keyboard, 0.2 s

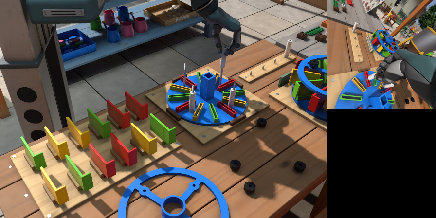R 188 536 935, 1 100 0, 98 -1 -21, 6, tips 16 35 125, 22 59 125, 4 54 125. Base. Camera 680, 0 64 77, 100 0 0

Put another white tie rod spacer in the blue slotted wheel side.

> f26 x6
